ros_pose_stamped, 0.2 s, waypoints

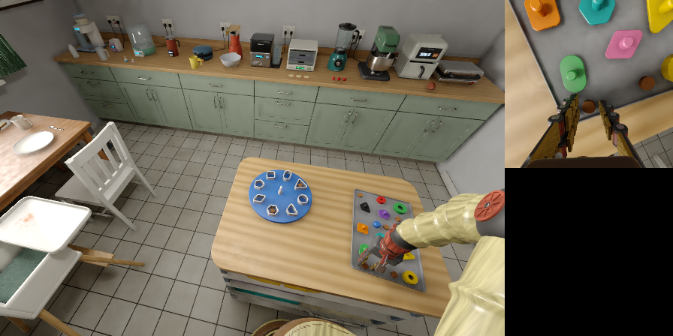R 453 -135 34, 1 0 -100, -32 -95 0, 35. Base. Camera 52 216 916, 62 22 -75, 33 -94 0
pose: {position: {x: 0.4530, y: -0.1353, z: 0.0336}, orientation: {x: -0.987, y: 0.160, z: -0.002, w: 0.002}}
gripper: {position: 0.0348}
base: {forward: 0.0000, left: 0.0000, turn_left: 0.000}

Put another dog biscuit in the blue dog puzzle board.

pose: {position: {x: 0.4517, y: -0.1348, z: 0.0289}, orientation: {x: -0.987, y: 0.160, z: -0.003, w: 0.002}}
base: {forward: 0.0001, left: 0.0003, turn_left: 0.000}
